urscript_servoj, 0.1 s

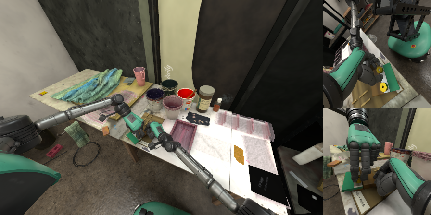R joints 33 -3 -60 61 65 -3 -12, 481 250 35, 12 72 -69, 77 37 51, 0, tips 21 44 80, 17 48 124, 6 44 75, -10 40 66, -22 38 60. L joints 54 61 -66 85 110 -75 -99, 428 282 57, 2 0 -100, 35 94 1, 29, tips 15 -25 124, 24 -69 125, 5 -69 125, -10 -42 57, -22 -41 52. Torso joints 239. Base. Camera 139 25 595, 69 23 -69, 29 -96 -4
servoj([0.5844, -0.0483, -1.0430, 1.0689, 1.1350, -0.0486, -0.2135]) # right
rq_move(255) # right
set_thumb([0.021, 0.044, 0.080]) # right
set_index([0.017, 0.048, 0.124]) # right
set_middle([0.006, 0.044, 0.075]) # right
set_ring([-0.010, 0.040, 0.066]) # right
set_little([-0.022, 0.038, 0.060]) # right
servoj([0.9479, 1.0718, -1.1504, 1.4802, 1.9145, -1.3174, -1.7316]) # left
rq_move(178) # left
set_thumb([0.015, -0.025, 0.124]) # left
set_index([0.024, -0.069, 0.125]) # left
set_middle([0.005, -0.069, 0.125]) # left
set_ring([-0.010, -0.042, 0.057]) # left
set_little([-0.022, -0.041, 0.052]) # left
set_torso([0.239])
set_base([0.000, 0.000, 0.0000])

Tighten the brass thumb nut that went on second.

servoj([0.5863, -0.0499, -1.0502, 1.0526, 1.1372, -0.0523, -0.2142]) # right
set_index([0.018, 0.038, 0.120]) # right
set_ring([-0.010, 0.040, 0.067]) # right
set_little([-0.022, 0.039, 0.061]) # right
servoj([0.8245, 1.2423, -1.1126, 1.6773, 1.9437, -0.9346, -1.3317]) # left
rq_move(165) # left
set_thumb([0.015, -0.023, 0.124]) # left
set_index([0.024, -0.071, 0.125]) # left
set_middle([0.006, -0.071, 0.125]) # left
set_ring([-0.010, -0.041, 0.060]) # left
set_little([-0.021, -0.040, 0.058]) # left
set_base([0.000, 0.000, -0.0005])
